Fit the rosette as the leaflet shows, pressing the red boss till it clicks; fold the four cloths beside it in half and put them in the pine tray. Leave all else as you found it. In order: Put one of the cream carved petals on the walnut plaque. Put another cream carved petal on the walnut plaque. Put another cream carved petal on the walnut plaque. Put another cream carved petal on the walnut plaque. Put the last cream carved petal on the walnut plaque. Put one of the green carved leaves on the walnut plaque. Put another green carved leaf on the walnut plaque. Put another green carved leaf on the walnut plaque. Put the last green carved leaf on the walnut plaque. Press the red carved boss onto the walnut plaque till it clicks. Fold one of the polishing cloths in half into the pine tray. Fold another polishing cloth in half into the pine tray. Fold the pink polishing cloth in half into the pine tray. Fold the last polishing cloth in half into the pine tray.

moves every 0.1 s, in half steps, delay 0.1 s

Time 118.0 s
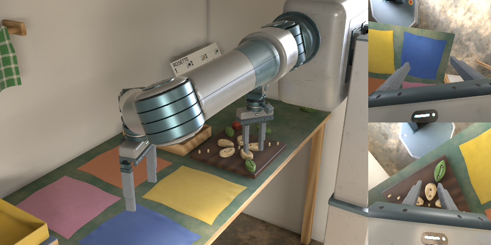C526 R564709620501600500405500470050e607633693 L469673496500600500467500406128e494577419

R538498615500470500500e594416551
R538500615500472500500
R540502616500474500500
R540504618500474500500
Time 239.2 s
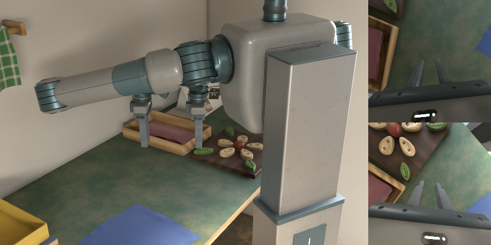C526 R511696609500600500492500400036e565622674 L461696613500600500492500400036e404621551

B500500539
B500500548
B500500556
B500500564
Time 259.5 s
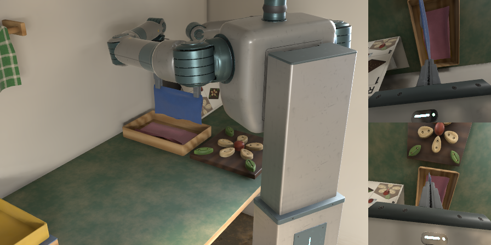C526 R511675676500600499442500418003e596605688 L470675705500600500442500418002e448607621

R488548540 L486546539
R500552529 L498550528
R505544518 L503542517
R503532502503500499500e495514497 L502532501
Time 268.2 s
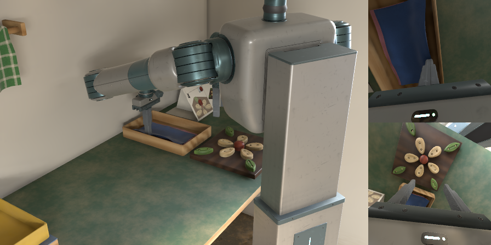C526 R533676639500600500465500406090e601610688 L458716676500600500442500419000e430630598

L503418488500498500520
L504396476500494500500
L504388469500490500522
L503396466500488500500
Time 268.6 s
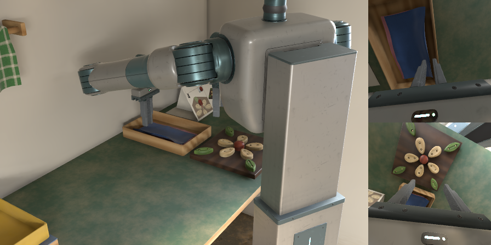C526 R533676639500600500465500406090e601610688 L459702673500600500443500418034e426625596

L504414469500488500500
R503498499 L503444478
L503472488498496499500
hold
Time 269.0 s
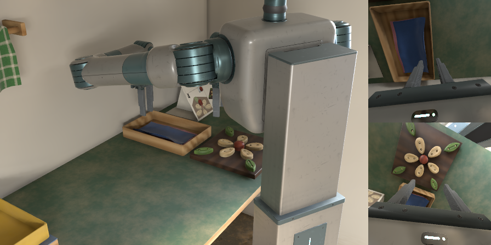C526 R533676639500600500465500406090e601610688 L459689669500600501448501414040e421618593

hold
hold
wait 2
R501498496 L501498498
L499498497
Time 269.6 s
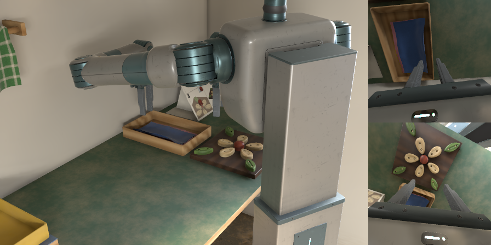C526 R533676639500600500465500406090e602610688 L459689669500600500448500414040e421617593

hold
R499498497
hold
hold
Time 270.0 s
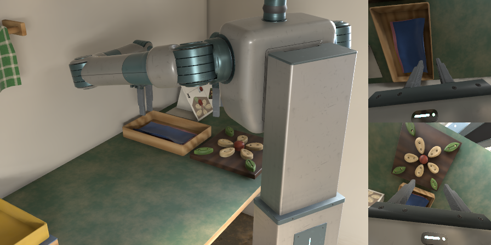C526 R532676639500600500465500406090e601610688 L459689669500600500448500414040e421617592

hold
L502492479500498500505
L500484460500498500515
L500474428500496500500
L500468406500496500510
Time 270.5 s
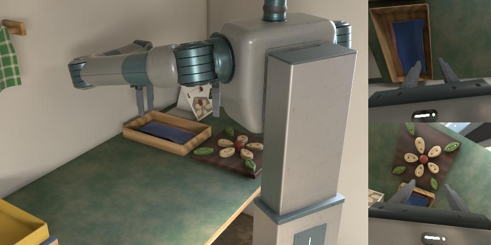C526 R532676639500600500465500406090e601610688 L459688666500600500449500414055e419617590

L500464392500494500500
L501464386500494500510
L501462386500494500500
L503462387498494499510
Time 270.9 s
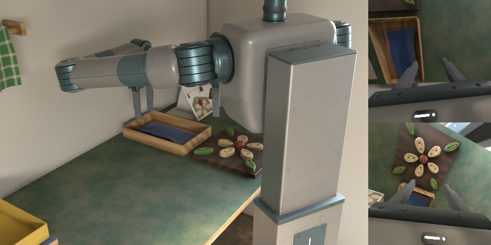C526 R532676639500600500465500406090e601610688 L458683650500600501452501412075e412615578

L500462387498494499500
L501464390498494499505
L501470405
L502476425497496501500
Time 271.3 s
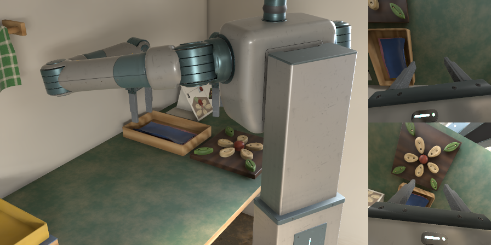C526 R532676639500600500465500406090e601610688 L458677631500600501455501411090e405612563

L504484454
hold
hold
hold
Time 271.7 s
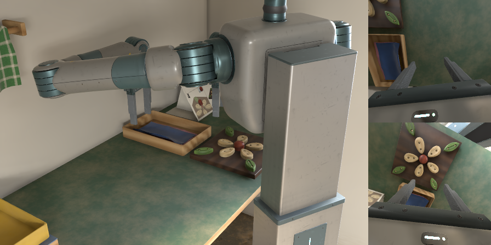C526 R532676639500600500465500406090e601610688 L458674621500600501456500410090e403610557

L501498498
hold
hold
hold
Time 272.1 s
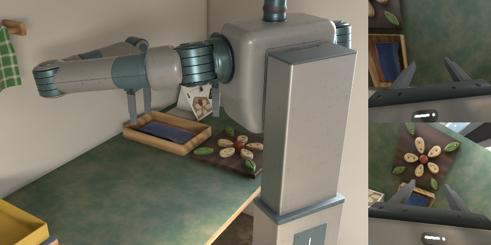C526 R532676639500600500465500406090e601610688 L458674621500600500456500410090e403610557

hold
hold
hold
hold
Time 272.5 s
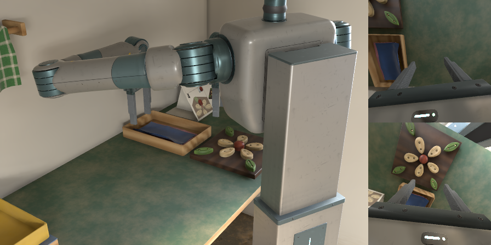C526 R532676639500600500465500406090e601610688 L458674621500600500456500410090e403610557

hold
hold
hold
hold
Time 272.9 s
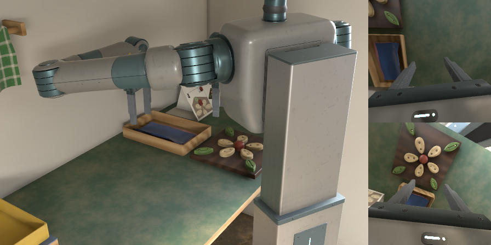C526 R532676639500600500465500406090e601610688 L458674621500600500456500410090e403610557

done
